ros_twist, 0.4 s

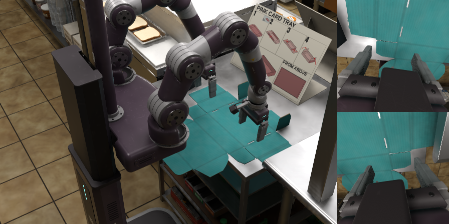R 403 -190 111, 0 10 -99, 3 -99 -10, 94. L 396 106 110, 1 -10 -99, 2 -99 10, 94. Base. Camera -469 -1185 1287, 36 68 -64, 86 -50 -4

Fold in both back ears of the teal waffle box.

right_twist: {linear: {x: -0.055, y: -0.021, z: 0.000}, angular: {x: -0.03, y: -0.01, z: -0.01}}
right_gripper: {position: 0.094}
left_twist: {linear: {x: -0.056, y: 0.020, z: 0.000}, angular: {x: 0.01, y: 0.00, z: 0.00}}
left_gripper: {position: 0.094}
cmd_vel: {linear: {x: 0.000, y: 0.000}, angular: {z: 0.000}}
